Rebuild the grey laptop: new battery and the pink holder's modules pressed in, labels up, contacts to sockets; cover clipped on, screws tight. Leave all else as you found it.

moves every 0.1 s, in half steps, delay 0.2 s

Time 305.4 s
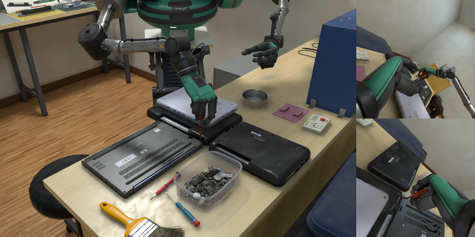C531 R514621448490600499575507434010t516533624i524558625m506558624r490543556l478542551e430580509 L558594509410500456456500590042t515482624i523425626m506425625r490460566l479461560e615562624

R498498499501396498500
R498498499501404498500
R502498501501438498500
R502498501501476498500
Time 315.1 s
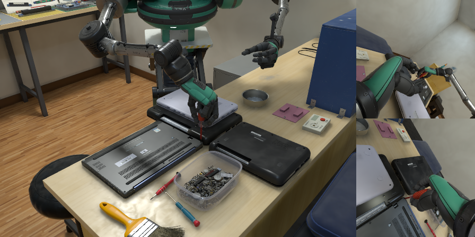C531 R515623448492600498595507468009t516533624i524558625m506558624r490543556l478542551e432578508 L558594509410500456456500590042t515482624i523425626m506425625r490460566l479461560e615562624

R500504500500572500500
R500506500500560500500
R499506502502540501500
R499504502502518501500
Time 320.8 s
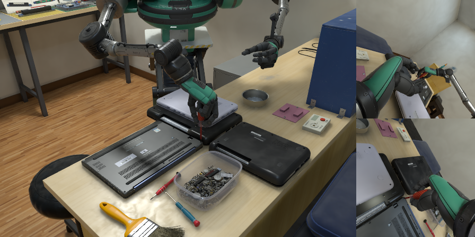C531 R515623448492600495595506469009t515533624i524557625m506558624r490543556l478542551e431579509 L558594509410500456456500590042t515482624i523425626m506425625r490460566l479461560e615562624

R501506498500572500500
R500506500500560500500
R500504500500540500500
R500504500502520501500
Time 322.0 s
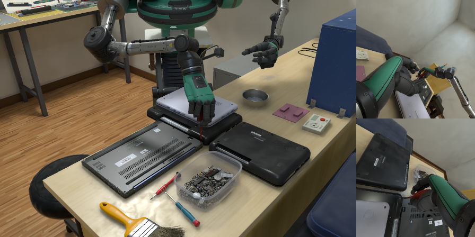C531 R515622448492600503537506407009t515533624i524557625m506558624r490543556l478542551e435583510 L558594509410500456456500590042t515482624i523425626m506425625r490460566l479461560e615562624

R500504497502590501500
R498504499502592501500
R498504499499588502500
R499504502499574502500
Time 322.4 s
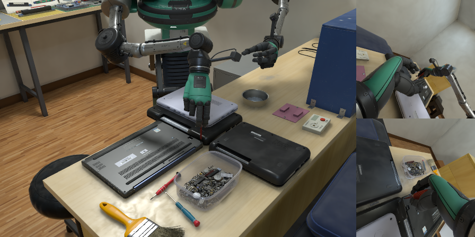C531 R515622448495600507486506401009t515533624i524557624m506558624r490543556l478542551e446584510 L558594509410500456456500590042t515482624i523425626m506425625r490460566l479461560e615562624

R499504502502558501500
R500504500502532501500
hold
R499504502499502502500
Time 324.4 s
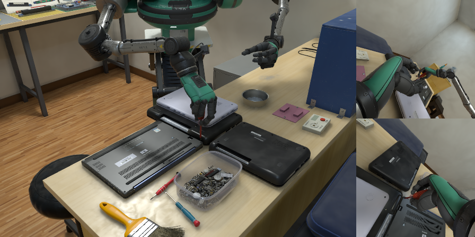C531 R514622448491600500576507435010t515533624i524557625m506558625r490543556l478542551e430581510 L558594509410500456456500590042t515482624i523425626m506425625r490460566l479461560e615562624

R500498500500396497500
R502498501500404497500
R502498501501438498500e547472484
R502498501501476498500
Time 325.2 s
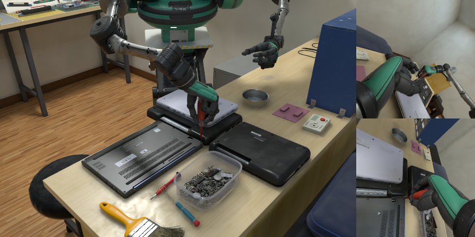C531 R514622448496600494595506531010t515533624i524557625m506558625r490543556l478542551e442573505 L558595508410500456456500590042t515482624i523425626m506425625r490460566l479461560e615562624

R500502497
R498504499
hold
Ri499495499
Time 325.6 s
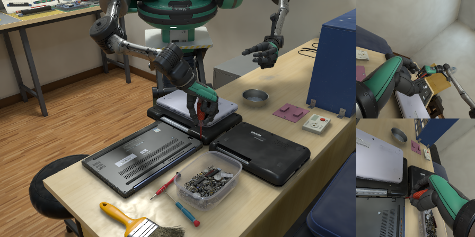C531 R514622448496600494595506530010t515533624i524557625m506558625r490543556l478542551e442573505 L558595508410500456456500590042t515482624i523425626m506425625r490460566l479461560e615562624

R500500500
hold
R500500500500502500500
R500502500500514500500
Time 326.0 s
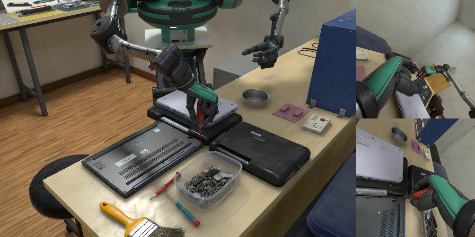C531 R514622448496600494595506530010t515533624i524558625m506558625r490543556l478542551e442573505 L558594508410500456456500590042t515482624i523425626m506425625r490460566l479461560e615562624

R501504498500528500500
R503504500499540502500
R501504498499552502500
R501504498500566500500
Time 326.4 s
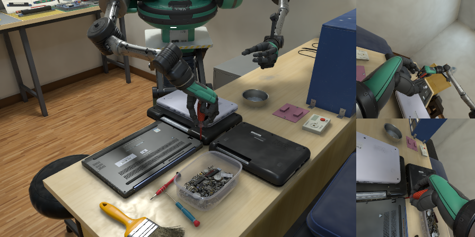C531 R514623448495600494598506517010t515533624i524557625m506558624r490543556l478542551e440575505 L558594509410500456456500590042t515482624i523425626m506425625r490460566l479461560e615562624

R501504498500576500500
R500506500500584500500
R500506500500586500500
R500506500500584500500
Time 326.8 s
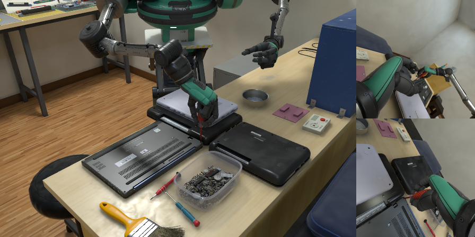C531 R515622447492600497595507469010t515533624i524557625m506558624r490543556l478542551e432578508 L558594509410500456456500590042t515482624i523425626m506425625r490460566l479461560e615562624

R499506502500578500500
R499504502500566500500
R500504500502552501500
R500504500502530501500
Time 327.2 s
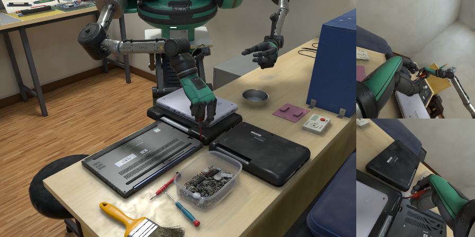C531 R514622448492600502562507422010t515533624i524557625m506558625r490543556l478542551e430580509 L558595509410500456456500590042t515482624i523425626m506425625r490460566l479461560e615562624

hold
R499504502499502502500
hold
hold
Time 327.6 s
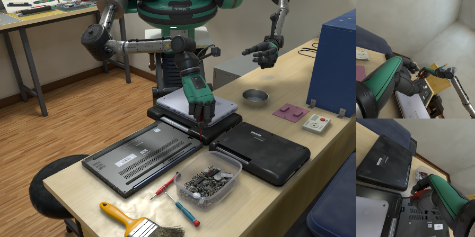C531 R514622448492600504547507412010t515533624i524557625m506558625r490543556l478542551e433581509 L558594509410500456456500590042t515482624i523425626m506425625r490460566l479461560e615562624

R500504500502502501500
R500506500502514501500
R500506500500530500500
R499506502500546500500
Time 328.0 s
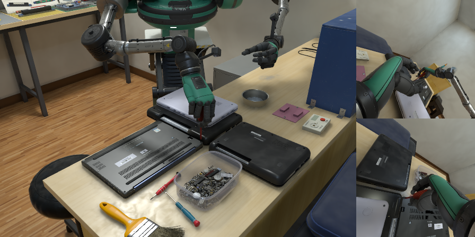C531 R515622448492600504545507411010t515533624i524557625m506558625r490543556l478542551e433581509 L558594509410500456456500590042t515482624i523425626m506425625r490460566l479461560e615562624

R499506502502560501500
R500506500502576501500
R500504500502590501500
R499504502502592501500
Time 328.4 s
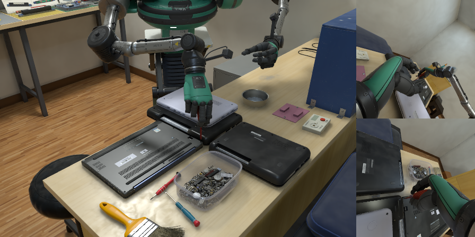C531 R514622448494600506510507401010t515533624i524557625m506558624r490543556l478542551e438582509 L558594509410500456456500590042t515482624i523425626m506425625r490460566l479461560e615562624

R499506502502588501500
R499506502500574503500
R499504502500558503500
R499504502500532503500
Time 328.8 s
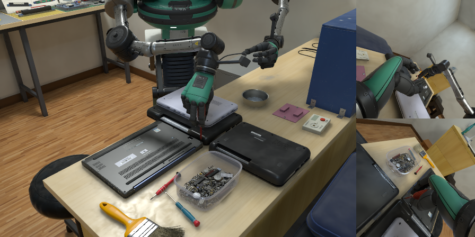C531 R514622448499600509449507414010t515533624i524557625m506558624r490543556l478542551e453582510 L558594509410500456456500590042t515482624i523425626m506425625r490460566l479461560e615562624

R499504502500512500500
hold
hold
R500496500502500501500e498490496
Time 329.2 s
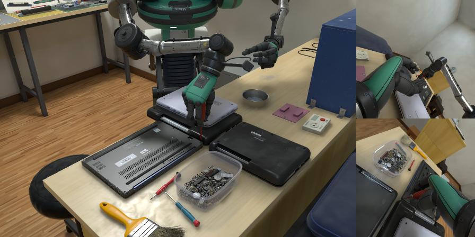C531 R514622448500600508433507426010t515533624i524557625m506558624r490543556l478542551e461581510 L558594509410500456456500590042t515482624i523425626m506425625r490460566l479461560e615562624

R500490500502492501500e489484491
R500490500500458500500e454492486
R502496501501422498500e422504488
R499500502501402498500
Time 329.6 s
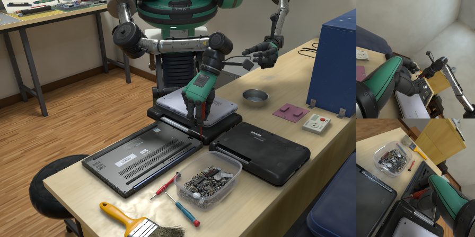C531 R515621448500600509437507423010t515533624i524557625m506558625r490543556l478542551e460580509 L558595508410500456456500590042t515482624i523425626m506425625r490460566l479461560e615562624

R499498502501396498500
R500498500500396500500
R502498501500396500500
R502498501501396498500
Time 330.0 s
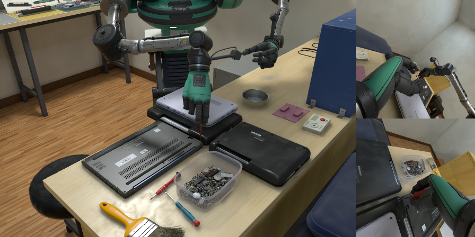C531 R514621448494600508501508400010t515533624i524557625m506558625r490543556l478542551e443581508 L558594508410500456456500590042t515482624i523425626m506425625r490460566l479461560e615562624

R500498500501396498500
R498498499500398497500
R498498499501398496500
R498498499501396498500
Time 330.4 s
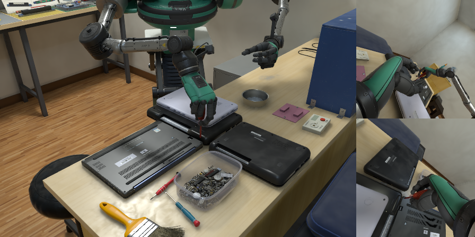C531 R514621448489599502569509428010t515533624i524557625m506558625r490543556l478542551e432580509 L558594508410500456456500590042t515482624i523425626m506425625r490460566l479461560e615562624

R500498500501396498500
R500498500500398497500
R500498500501404496500
R500498500501438498500e547470486
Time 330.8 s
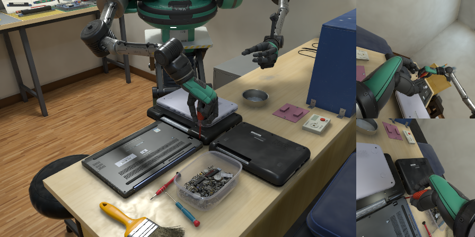C531 R514622448491600496599509494010t515533624i524557625m506558625r490543556l478542551e434577507 L558594508410500456456500590042t515482624i523425626m506425625r490460566l479461560e615562624

R502498501500476500500
hold
hold
R500504500
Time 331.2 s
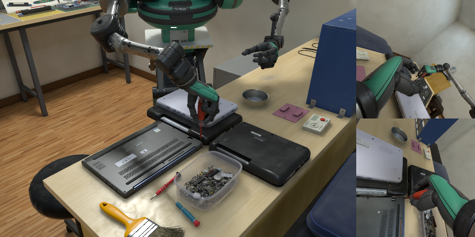C531 R514621448494600493595508531010t515533624i524557625m506558625r490543556l478542551e443572504 L558595508410500456456500590042t515482624i523425626m506425625r490460566l479461560e615562624

R500506500
hold
R500502500
R500500500
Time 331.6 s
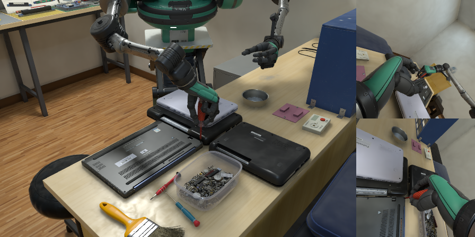C531 R514622448494600494595508530010t515533624i524557625m506558625r490543556l478542551e443572504 L558595508410500456456500590042t515482624i523425626m506425625r490460566l479461560e615562624

hold
hold
Rt500515495i499494498
R502498501
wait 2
R500500500
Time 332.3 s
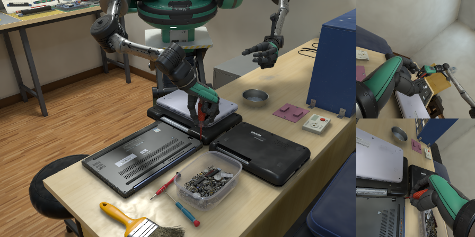C531 R515622448494600494595508530010t515533624i524557625m506558625r490543556l478542551e443572504 L558595508410500456456500590042t515482624i523425626m506425625r490460566l479461560e615562624

hold
R500500500500502500500
R500500500500514500500
R501502498500528500500
R501504498500542500500
R501506498500552500500
R500506500500564500500
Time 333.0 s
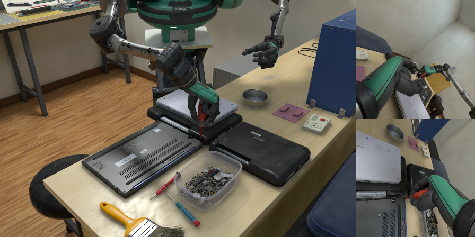C531 R515622448493600494598508521009t515533624i524557625m506558625r490543556l478542551e441573505 L558594508410500456456500590042t515482624i523425626m506425625r490460566l479461560e615562624

R500504500500576500500
R500506500500584500500
R500506500500586500500
R498504499500582500500
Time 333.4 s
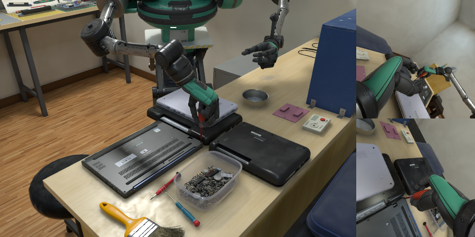C531 R515622447491600498597508476009t515533624i524557625m506558624r490543556l478542551e433576507 L558594509410500456456500590042t515482624i523425626m506425625r490460566l479461560e615562624

R500506500502578501500
R500506500500566503500
R499506502499552502500
R497506500499530502500
